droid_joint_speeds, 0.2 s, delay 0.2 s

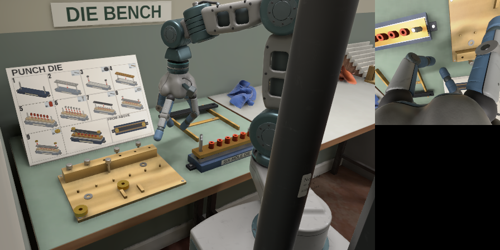R joints 22 -53 -2 116 1 66 -13, 470 95 108, 0 -1 -100, 72 70 -1, 21, tips 0 -20 157, 124 0 139, 0 20 157, -124 0 139. Torso joints 498. Base. Camera -296 411 514, 81 -37 -44, -40 -92 4

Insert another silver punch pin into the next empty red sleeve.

[-0.35, 0.11, 0.42, -0.32, -0.01, -0.10, 0.24, 0.87, 0.000, 0.000, 0.000, 0.000, 0.000, 0.000, 0.000, 0.000, 0.000, 0.000, 0.000, 0.000, 0.000, 0.000, 0.000, 0.00]
